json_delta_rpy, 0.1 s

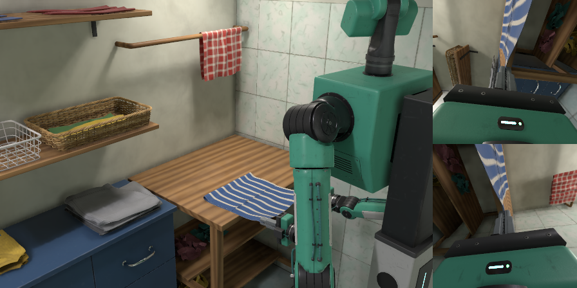R 420 -198 19, 99 15 -8, 8 0 100, 2. L 380 87 16, 98 15 -9, -9 -1 -100, 2. Base. Camera -576 1069 894, 73 -57 -38, -62 -78 0

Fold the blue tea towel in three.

{"right": {"position": {"x": -9.2, "y": -0.9, "z": 0.8}, "rotation": {"roll": -0.5, "pitch": 0.4, "yaw": 0.0}, "grip": 0.00}, "left": {"position": {"x": -8.7, "y": -0.7, "z": 0.6}, "rotation": {"roll": 0.1, "pitch": 0.4, "yaw": 0.0}, "grip": 0.00}}
